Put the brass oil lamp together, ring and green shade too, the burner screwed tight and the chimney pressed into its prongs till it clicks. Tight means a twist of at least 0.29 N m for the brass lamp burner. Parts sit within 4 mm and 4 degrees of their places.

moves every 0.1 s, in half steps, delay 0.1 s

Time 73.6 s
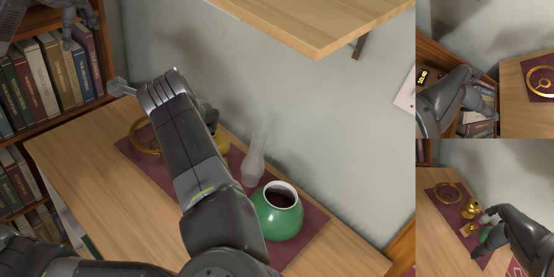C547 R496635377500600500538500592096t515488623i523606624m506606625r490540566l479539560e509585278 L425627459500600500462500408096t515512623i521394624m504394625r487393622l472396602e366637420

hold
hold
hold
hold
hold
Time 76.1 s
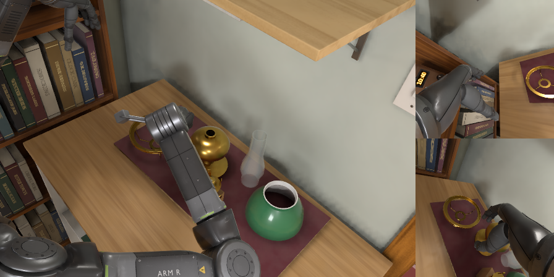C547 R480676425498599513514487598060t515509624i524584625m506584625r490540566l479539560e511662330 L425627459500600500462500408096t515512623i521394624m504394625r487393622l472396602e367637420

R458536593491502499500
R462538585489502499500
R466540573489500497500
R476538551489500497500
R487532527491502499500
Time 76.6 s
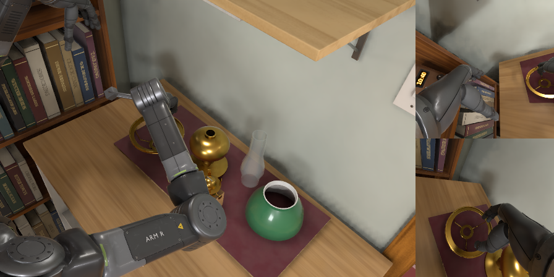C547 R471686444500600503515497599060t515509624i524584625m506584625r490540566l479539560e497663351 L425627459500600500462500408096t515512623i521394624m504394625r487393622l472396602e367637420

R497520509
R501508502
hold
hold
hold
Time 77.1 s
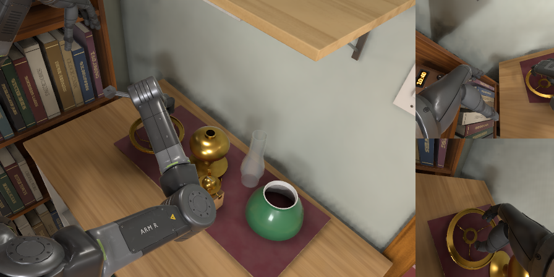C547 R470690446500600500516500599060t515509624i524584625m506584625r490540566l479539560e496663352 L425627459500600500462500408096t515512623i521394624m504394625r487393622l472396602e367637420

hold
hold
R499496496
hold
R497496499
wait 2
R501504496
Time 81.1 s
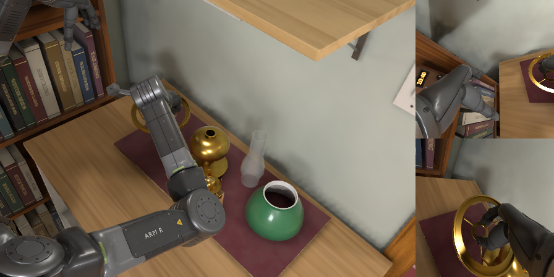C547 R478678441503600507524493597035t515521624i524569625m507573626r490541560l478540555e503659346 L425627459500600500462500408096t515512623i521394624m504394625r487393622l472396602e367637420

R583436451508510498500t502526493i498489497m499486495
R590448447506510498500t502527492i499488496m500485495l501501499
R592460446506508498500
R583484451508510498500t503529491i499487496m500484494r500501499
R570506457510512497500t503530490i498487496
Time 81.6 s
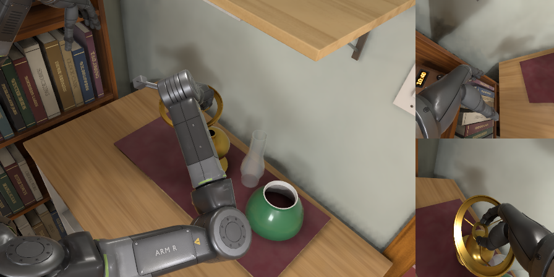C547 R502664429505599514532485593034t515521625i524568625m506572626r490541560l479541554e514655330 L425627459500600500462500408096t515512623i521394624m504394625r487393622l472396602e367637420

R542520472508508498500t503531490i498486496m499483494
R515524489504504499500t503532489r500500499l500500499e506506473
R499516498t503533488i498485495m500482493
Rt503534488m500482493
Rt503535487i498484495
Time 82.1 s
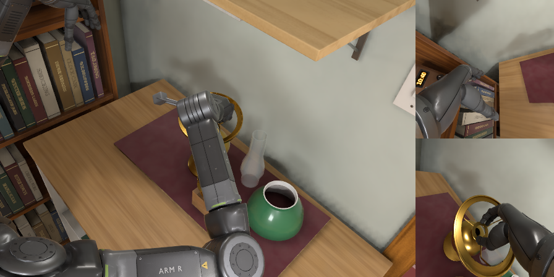C547 R510669425507598518537481591034t515521625i524568625m506572626r490542558l478541553e516657323 L425627459500600500462500408096t515512623i521394624m504394625r487393622l472396602e366637420

Rt503536487m500481493r500501499
Rt504537486i497483495m500481492
Rt504538485i497483494m499480492l500500499
R496496499t504539484i497482494
hold
Rt504541483i498481493m500479491r499500499
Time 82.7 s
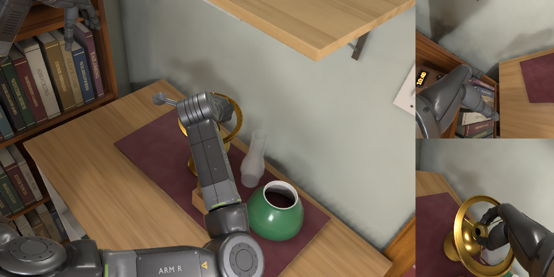C547 R509669424507598518537481591034t515522625i524569625m505572626r490543557l478541552e516657323 L425627459500600500462500408096t515512623i521394624m504394625r487393622l472396602e367637420

hold
Rt505543482i497480493m500478491l500501499
hold
R498500501499502498500
R499508503
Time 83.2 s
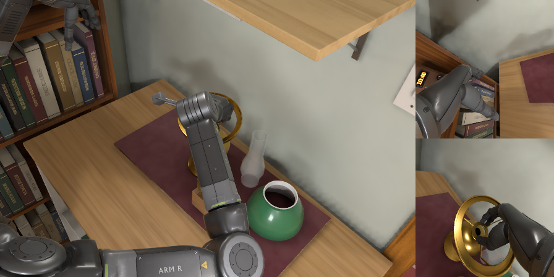C547 R509669425507598518537481591034t515522625i524569625m504572626r490543557l478542551e516657323 L425627459500600500462500408096t515512623i521394624m504394625r487393622l472396602e367637420

R499516503499500498500
R498518501499500498500
R497514499
R498510501
R501504502
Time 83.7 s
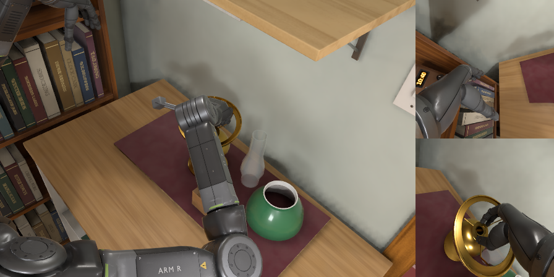C547 R510674425509598517538481591034t515522625i524569625m504572626r490543557l478542551e515659323 L425627459500600500462500408096t515512623i521394624m504394625r487393622l472396602e367637420

R499502504
R500500506498500501500
R501500504492500502500
R501500504485500505500
R501500504480500508500
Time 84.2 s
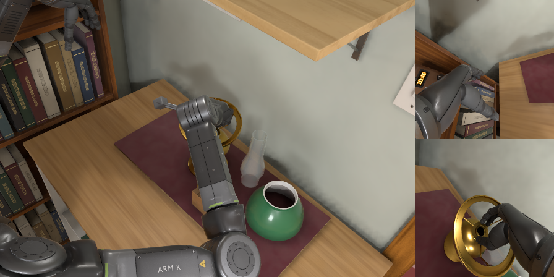C547 R510675426507599512538487592034t515521625i524569625m504571626r490543557l478542551e514658326 L425627459500600500462500408096t515512623i521394624m504394625r487393622l472396602e367637420

R499500504478500509500
R499498503482500508500
R498496501489500505500
R497496499496500501500
hold
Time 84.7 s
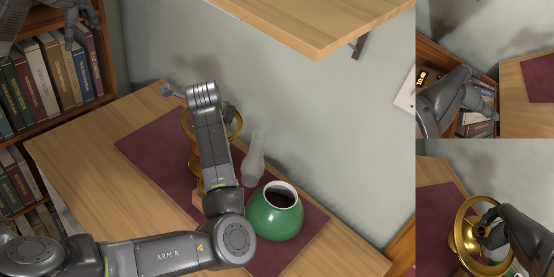C547 R510676427500600498538501592034t515522625i524569625m504571626r490543557l478542551e513655332 L425627459500600500462500408096t515512623i521394624m504394625r487393622l472396602e367637420

hold
hold
Rt504539484i498482494m501481492l500500501
Rt502521494i499495498m501493496r501498503
R497494499t500498499i500509500m501507499r501498507l501499504
Rt500488500i500514500m501511500r500499505l501498505
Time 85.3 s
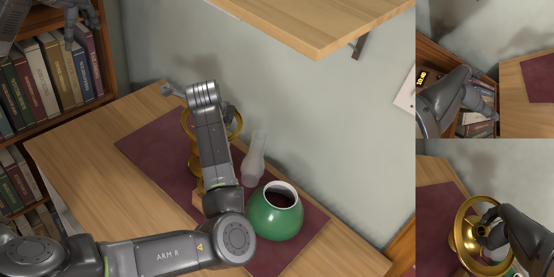C547 R510676427501600498538501592034t516522624i524570625m505573625r490541558l478542552e513655332 L425627459500600500462500408096t515512623i521394624m504394625r487393622l472396602e367637420

Rt499485500i500515500m502512500r500500502
Rt499489500i500508500m501507500r500500502
Rt500497500i500502500m501502500r500500502l500500502
Ri500499500m500499500
Rr500500502l500500502
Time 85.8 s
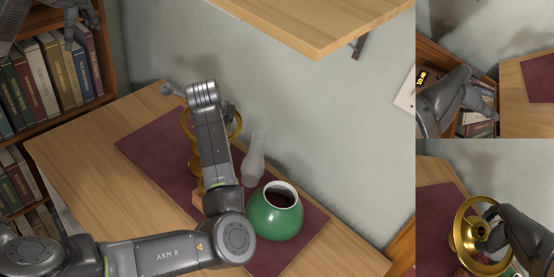C547 R510675427501600499538501592060t515510624i524584625m507584625r490541564l478540558e513655332 L425627459500600500462500408096t515512623i521394624m504394625r487393622l472396602e367637420

R497488499
R497476499
R497452499
R497428499l501499501
R498414494500506500500
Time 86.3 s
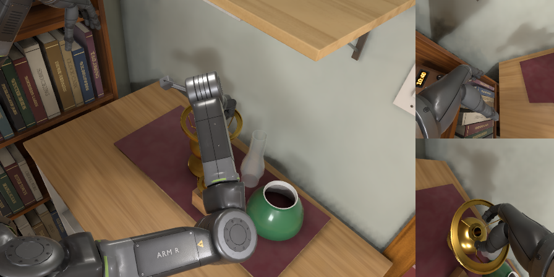C547 R510666427501600499538501592059t515510624i524583625m506583625r490541566l478540559e513652335 L425627459500600500462500408096t515512623i521394624m504394625r487393622l472396602e367637420

R498410486500514500500
R494416460500520500500
R493424431500524500500e518468478
R494438412500526500500e524474461
R494450406500526500500e528466447
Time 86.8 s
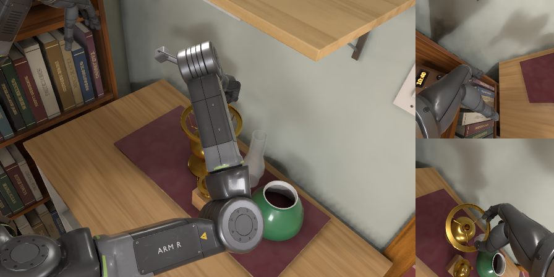C547 R510646414501600499554500584059t515510624i524583625m506583625r490541566l479539560e517643332 L425627459500600500462500408096t515512623i521394624m504394625r487393622l472396602e367637420

R494478412500530500500e528464437
R495506422500534500500e525466433
R495544437498536501500e518484438
R497574451499536503500e509508449
R498594465499532503500e503528461
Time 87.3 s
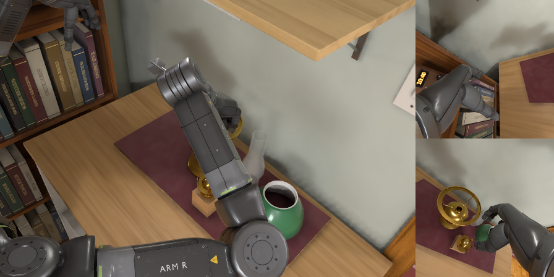C547 R509652395500600500577500564059t515510624i524583625m506583625r490541566l479539560e523638316 L425627459500600500462500408096t515512623i521394624m504394625r487393622l472396602e367637420

R497604476500528500500e499536471
R496596487500522500500e496534480
R495584491500518500500e495530489
R496562495500512500500
R497540497500508500500
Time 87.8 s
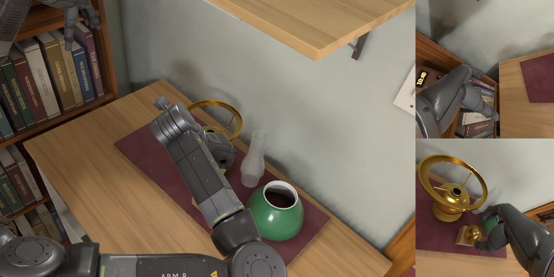C547 R509676392500600500588500548059t515510624i524583625m506583625r490541566l479539560e522646311 L425627459500600500462500408096t515512623i521394624m504394625r487393622l472396602e366637420

R497518499
hold
hold
hold
R499506496t500496500i500504500m500505500
R498516494t500491500i500509500m500509500
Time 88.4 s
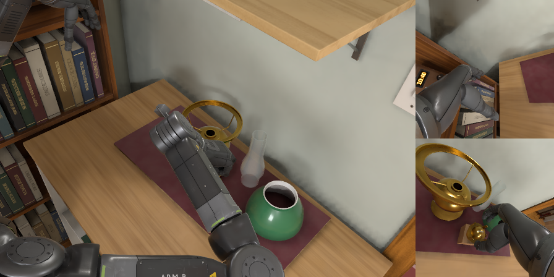C547 R509679391500600500589500546060t515509624i524584625m506584625r490541566l479539560e522647310 L425627459500600500462500408096t515512623i521394624m504394625r487393622l472396602e367637420

R498532494t500492500
R499544496
R499544496
R497538499
R497528499
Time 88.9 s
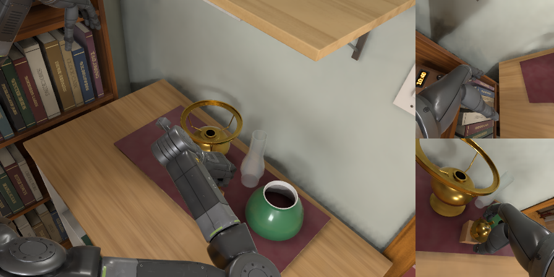C547 R509690391500600500589501546076t515501624i524592625m506592625r490541566l479539560e521650308 L425627459500600500462500408096t515512623i521394624m504394625r487393622l472396602e367637420

R497518499
R497506499
hold
hold
R497498499t500506500i500493500m500494500
R497500499t500511500i500488500m500489500
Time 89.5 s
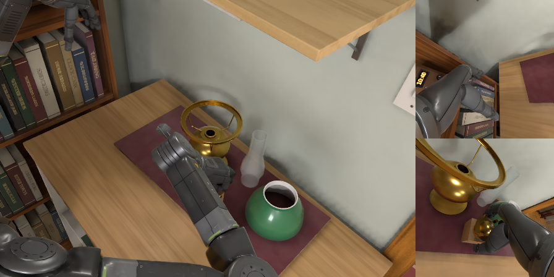C547 R509692391500600500589500546073t515502624i524591625m506591625r490541566l479539560e521651307 L425627459500600500462500408096t515512623i521394624m504394625r487393622l472396602e367637420

Rt500512500i500487500m500488500
Rt500511500i500487500m500488500
Rt500510500i500490500m500489500
Rt500509500i500495500m500495500
Rt500498500i500499500
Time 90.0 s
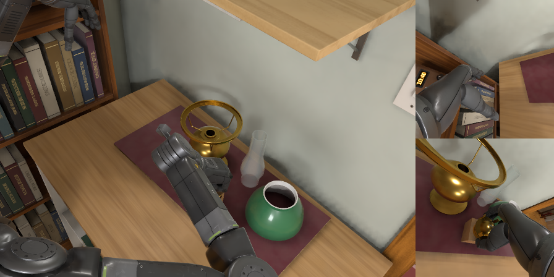C547 R509693391500600500589500546044t515516625i524575626m506575626r490541566l479539560e521651307 L425627459500600500462500408096t515512623i521394624m504394625r487393622l472396602e367637420

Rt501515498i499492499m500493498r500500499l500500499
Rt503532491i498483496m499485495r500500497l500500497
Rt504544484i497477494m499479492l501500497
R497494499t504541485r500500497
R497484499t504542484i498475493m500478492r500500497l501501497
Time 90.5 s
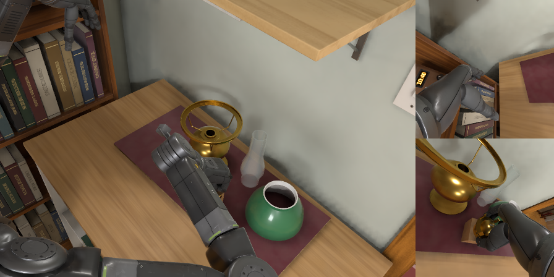C547 R509693390500600500589500546039t516520624i523574625m506573625r490541563l479539557e521651307 L425627459500600500462500408096t515512623i521394624m504394625r487393622l472396602e367637420

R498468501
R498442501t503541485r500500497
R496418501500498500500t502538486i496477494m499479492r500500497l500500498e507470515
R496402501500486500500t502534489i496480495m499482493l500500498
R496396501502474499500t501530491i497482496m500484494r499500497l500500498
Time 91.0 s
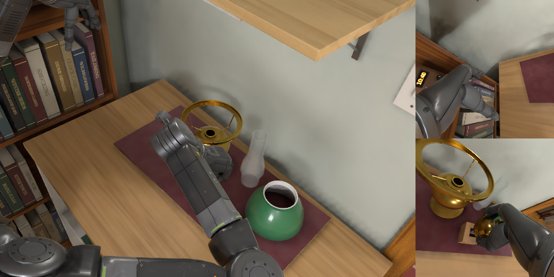C547 R509677391500600500587500550037t516520624i524573625m505572625r490541559l479540553e522646309 L425627459500600500462500408096t515512623i521394624m504394625r487393622l472396602e367637420

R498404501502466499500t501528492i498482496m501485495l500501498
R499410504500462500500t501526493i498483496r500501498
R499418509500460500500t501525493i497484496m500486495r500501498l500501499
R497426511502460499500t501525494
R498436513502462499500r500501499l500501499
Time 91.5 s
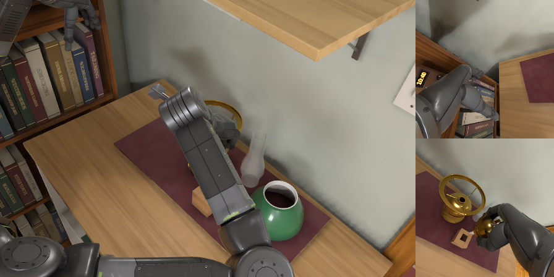C547 R509653393500600501562499578038t515520624i524573625m506572625r490542556l479541551e524638308 L425627459500600500462500408096t515512623i521394624m504394625r487393622l472396602e367637420

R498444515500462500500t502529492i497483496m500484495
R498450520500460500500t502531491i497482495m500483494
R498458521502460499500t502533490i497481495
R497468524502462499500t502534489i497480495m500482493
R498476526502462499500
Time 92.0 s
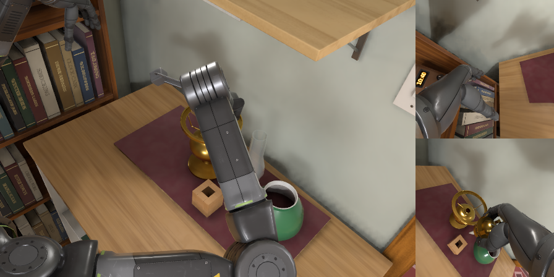C547 R509642399500600501531499595037t515520623i524573625m505572625r490543556l478542550e524635311 L425627459500600500462500408096t515512623i521394624m504394625r487393622l472396602e366637420

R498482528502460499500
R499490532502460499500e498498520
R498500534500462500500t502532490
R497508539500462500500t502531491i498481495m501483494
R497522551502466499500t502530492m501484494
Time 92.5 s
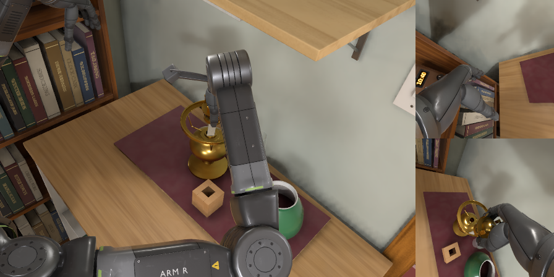C547 R510642407499600501499499600037t515520623i524573625m505572625r490543556l478542550e522636318 L425627459500600500462500408096t515512623i521394624m504394625r487393622l472396602e367637420

R500532561502468499500t502529492i498482496
R500540567502466499500t501528493i497483496m500485495
R499540565502464499500t501527493
R499536551502462499500i497484496
R498530534502464499500
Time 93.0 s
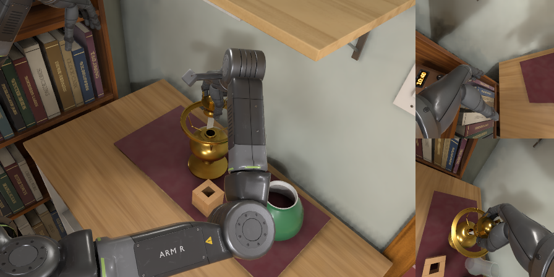C547 R510653425498600502463498593038t515520624i525573625m506572625r490543556l478542550e517640332 L425627459500600500462500408096t515512623i521394624m504394625r487393622l472396602e367637420

R497526518501472497500t502529493i497483496
R497520505501484497500t502530492i497482496m500484494
hold
hold
hold
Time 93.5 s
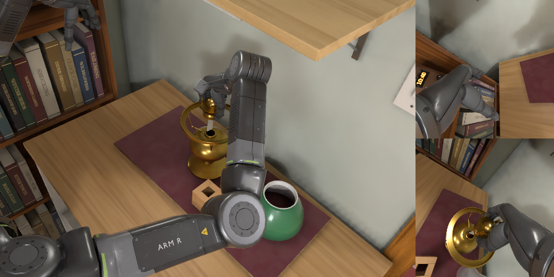C547 R510657426499600502454498589038t515520624i524572625m506572625r490543556l478542550e516641335 L425627459500600500462500408096t515512623i521394624m504394625r487393622l472396602e367637420

R497498499
hold
hold
R499508496503500497500
R499520496505500494500
R498538494505500496500
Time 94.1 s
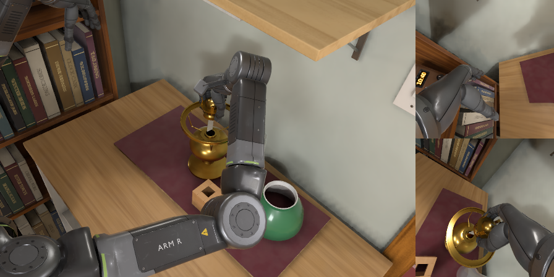C547 R510659426500600503454497589038t515520624i524572625m506572625r490543556l478542550e516643334 L425627459500600500462500408096t515512623i521394624m504394625r487393622l472396602e367637420

R497552497506498500500
R500556494509498503500
R501548491513500507500
R500536492510500505500
R499522496
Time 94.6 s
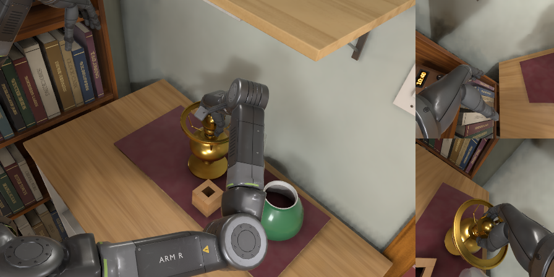C547 R511673425498599512454489588038t515520624i524572625m506572625r490543556l478542550e517651326 L425627459500600500462500408096t515512623i521394624m504394625r487393622l472396602e367637420

R494508502
R493502504
R494498506495500497500
R495498506492500496500
R496500501490500495500
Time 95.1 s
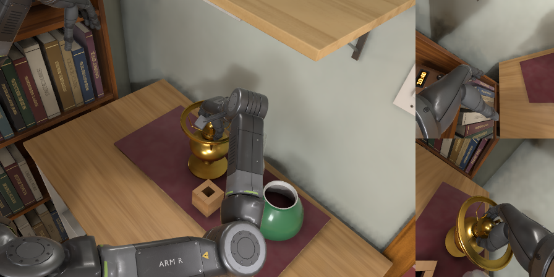C547 R510675426499599510454490588038t515520624i524572625m506572625r490543556l478542550e516651328 L425627459500600500462500408096t515512623i521394624m504394625r487393622l472396602e366637420

R497498499490500495500t503529492i497482495
hold
Rt502528493
Rt502530492
R499496498497502499500
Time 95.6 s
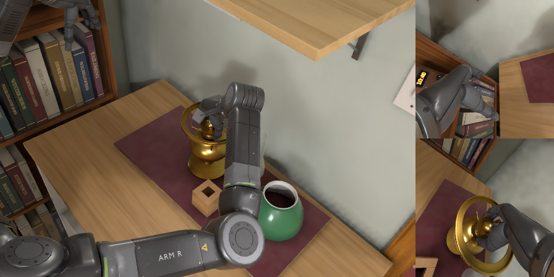C547 R510675426501600506453495588038t515520624i524572625m506572625r490543556l478542550e516650330 L425627459500600500462500408096t515512623i521394624m504394625r487393622l472396602e367637420

hold
R497496499497500499500
R497496499497506499500e502492499
R497496499497540499500e505496484
R497496497497576499500t503531491i497481495m500483494
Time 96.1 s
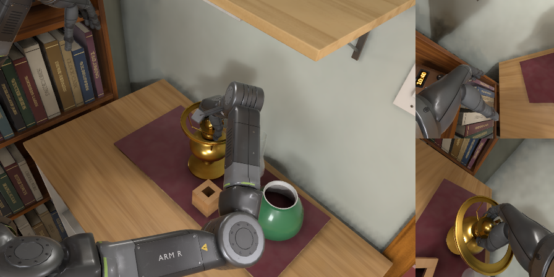C547 R510675426502600505458496591038t515520624i524572625m506572625r490543556l478542550e517650328 L425627459500600500462500408096t515512623i521394624m504394625r487393622l472396602e367637420

R497496497497596499500e502510487
R497498497497600499500
R496498499497604499500t503532491
R496496499498610501500
R496496499498616501500
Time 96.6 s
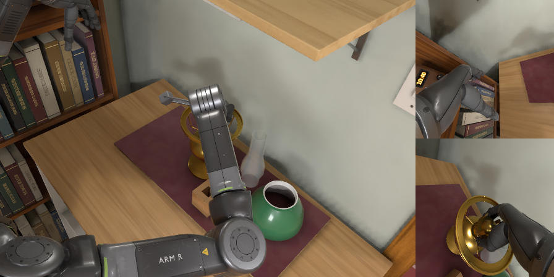C547 R510675426505600502553496585037t515520624i524572625m506572625r490543556l478542550e515652331 L425627459500600500462500408096t515512623i521394624m504394625r487393622l472396602e367637420

R496496499498618501500
R496496499497608499500
R495496497497584499500
R494496500496562501500e474466550
R494496500497552503500e495426537
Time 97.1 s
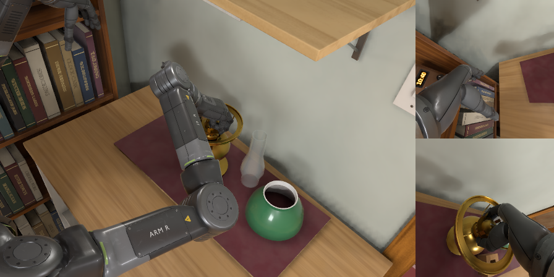C547 R510675426505600498598495521037t515520624i524572625m506572625r490543556l478542550e504651350 L425627460500600500462500408096t515512623i521394624m504394625r487393622l472396602e367637420

R493496498499550503500e501406531
R493498498499562503500e486398542
R494498500499578503500t502531491e463396556
R494498500501586502500e444412562
R496498499501582502500e433438561
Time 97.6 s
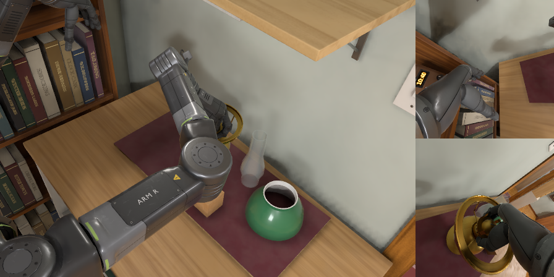C547 R510675426503600495593495463037t515520624i524572625m506572625r490543556l478542550e498626361 L425627459500600500462500408096t515512623i521394624m504394625r487393622l472396602e367637420

R495498497501576502500e427458556
R495498497501570502500e420480559
R494496500500548500500
hold
R493496498503502501500
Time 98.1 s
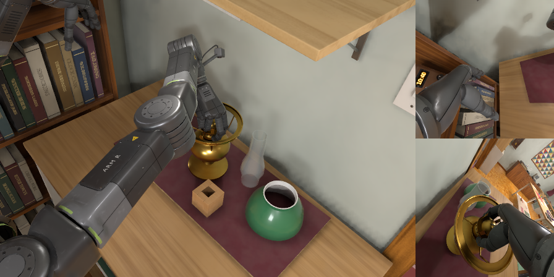C547 R510675426500600494558495419037t515520624i524572625m506572625r490543556l478542550e483621372 L425627459500600500462500408096t515512623i521394624m504394625r487393622l472396602e367637420

hold
hold
Rt502526494i497484496m500486495
R494496500501496502500t501511498i499493499m500494498
R494496500501494502500t500499500i500501500m500500501
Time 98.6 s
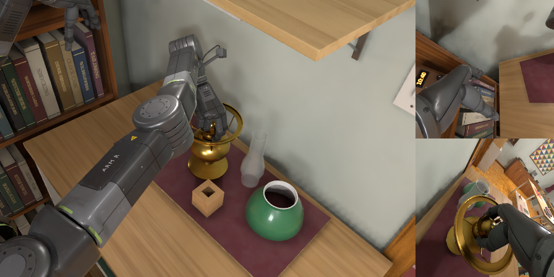C547 R510675426500600494559495419039t515519624i525573625m505573625r490543556l478542550e483621372 L425627459500600500462500408096t515512623i521394624m504394625r487393622l472396602e367637420

R493496498503494501500t500499500m500501500
R497496497508494500500t499498500i500501500m500501500e520484490
R497496499510496499500t499498500i500501500m500502499
R497490497508496500500t499496500i499503500m500504500
R497484497t500491500i499510500m501511500r500498504l500499501
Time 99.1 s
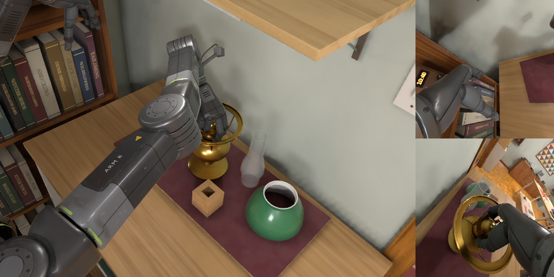C547 R510674426500600499562500421046t515516624i525577625m505577625r490543556l478542550e488618368 L425627459500600500462500408096t515512623i521394624m504394625r487393622l472396602e366637420

R499472498500496500500t500486501i499517500m501515500r500499504l501498505
R499466498500490500500t500486501i499517500m501515500r500498507l500498504
R497472499500458500500t500491500i500509500l500499506
R499484496500424500500i500502500r500499505
R499492496500404500500m500501500r500500502l501500504e559460435
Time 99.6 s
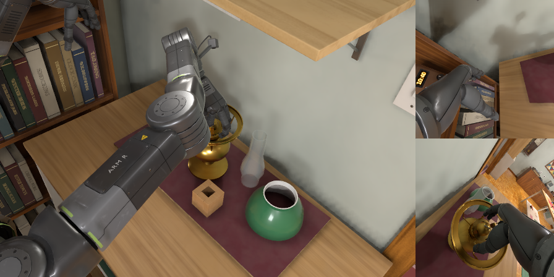C547 R510669426500600500582500443080t515500624i524595626m506594625r490540564l478539557e495612362 L425627460500600500462500408096t515512623i521394624m504394625r487393622l472396602e366637420

R499496496500396500500r500500502
R497498499500390500500
R497498499501390502500e560492418
R497496499501392502500
R497496499500390500500e550508413
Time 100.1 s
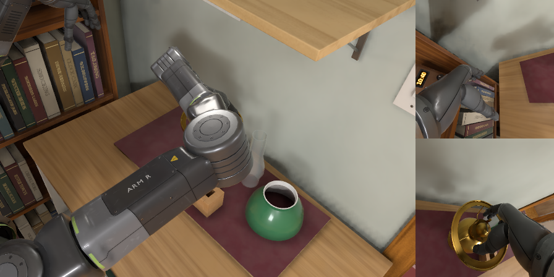C547 R510668426500600499589500546080t515500624i524595626m506595625r490540566l479540559e511607341 L425627459500600500462500408096t515512623i521394624m504394625r487393622l472396602e366636420

R497500499500392500500
R499498498501394502500e538522427
R499498498501402502500
R500496500503414501500
R498498501501420502500
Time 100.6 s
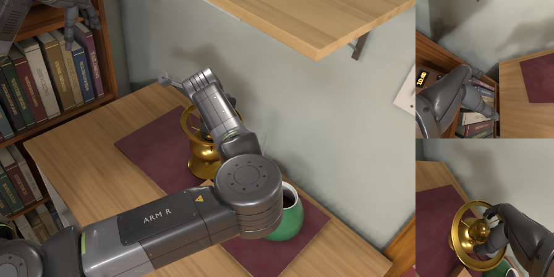C547 R510668426501600499526501597080t515500624i524595626m506595625r490540566l479540559e519612325 L425627459500600500462500408096t515512623i521394624m504394625r487393622l472396602e366637420

R500498500501422502500
R500498500501422502500
R500496500500422500500e499552523
R498496501500412500500e490564543
R497500499500404500500
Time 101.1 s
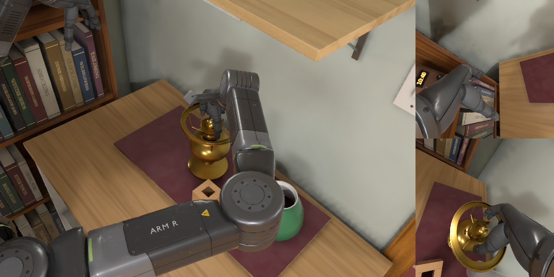C547 R510668426501600499455501589080t515500624i524595626m506595625r490540566l479540559e520623329 L425627459500600500462500408096t515512623i521394624m504394625r487393622l472396602e366637420

R496500499501400502500
R496504499500402500500
R496504499500424500500
R495502497500462500500
R499498496
